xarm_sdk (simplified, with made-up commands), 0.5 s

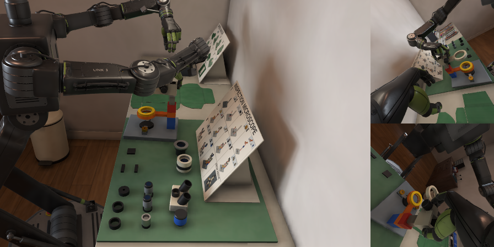R 513 62 234, 10 34 -94, -94 33 2, 57, tips 15 10 124, 24 81 125, 7 81 126, -10 43 56, -22 42 51. L 569 291 313, 1 -18 -98, -9 98 -18, 51, tips 15 -14 124, 24 -80 125, 6 -80 125, -10 -41 66, -21 -39 59. Base. Camera 209 -1028 778, 28 79 -54, 95 -30 6
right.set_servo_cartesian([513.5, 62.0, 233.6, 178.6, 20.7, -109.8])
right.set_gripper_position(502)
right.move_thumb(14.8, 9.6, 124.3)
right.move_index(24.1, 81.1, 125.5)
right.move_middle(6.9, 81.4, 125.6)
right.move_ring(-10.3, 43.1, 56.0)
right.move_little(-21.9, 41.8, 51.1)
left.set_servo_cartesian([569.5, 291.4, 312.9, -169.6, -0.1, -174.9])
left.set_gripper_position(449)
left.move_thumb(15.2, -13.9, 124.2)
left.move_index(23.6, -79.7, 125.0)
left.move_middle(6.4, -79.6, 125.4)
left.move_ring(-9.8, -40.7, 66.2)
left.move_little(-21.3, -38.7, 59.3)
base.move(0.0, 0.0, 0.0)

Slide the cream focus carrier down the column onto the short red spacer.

right.set_servo_cartesian([513.4, 62.2, 222.1, 178.5, 20.7, -109.9])
right.set_gripper_position(369)
right.move_thumb(16.0, 37.5, 119.4)
right.move_index(22.8, 68.1, 124.4)
right.move_middle(5.6, 67.3, 121.6)
right.move_ring(-10.6, 42.6, 55.6)
right.move_little(-21.3, 41.1, 51.5)
left.set_servo_cartesian([569.3, 291.4, 313.1, -169.7, -0.1, -174.9])
left.set_gripper_position(450)
left.move_thumb(15.2, -14.0, 124.3)
left.move_index(23.7, -79.5, 125.0)
left.move_middle(6.4, -79.3, 125.4)
left.move_ring(-9.8, -40.7, 66.4)
left.move_little(-20.6, -38.8, 58.9)
base.move(0.0, 0.1, 0.0)
